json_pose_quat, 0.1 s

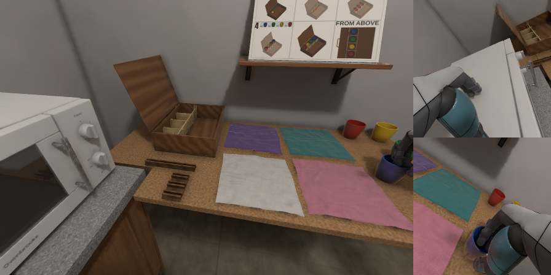R 501 -702 987, 0 -1 -100, 90 -44 1, 24, tips 21 35 153, 30 80 155, 5 80 154. L 495 428 1213, 0 0 -100, -100 0 0, 119, tips 21 14 152, 30 -130 154, 6 -130 154. Base. Head -12 31. Camera 247 -18 1328, 84 -17 -52, -20 -98 0
{"right": {"position": [0.501, -0.702, 0.987], "rotation": [0.005, 0.849, 0.528, -0.001], "gripper": 0.024, "thumb": [0.021, 0.035, 0.153], "index": [0.030, 0.080, 0.155], "middle": [0.005, 0.080, 0.154]}, "left": {"position": [0.495, 0.428, 1.213], "rotation": [0.000, 0.707, -0.707, 0.000], "gripper": 0.119, "thumb": [0.021, 0.014, 0.152], "index": [0.030, -0.130, 0.154], "middle": [0.006, -0.130, 0.154]}, "base": [0.000, 0.000, 0.000], "head": [-0.202, 0.549]}

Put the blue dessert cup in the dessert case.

{"right": {"position": [0.501, -0.702, 0.981], "index": [0.030, 0.081, 0.155]}, "head": [-0.201, 0.550]}
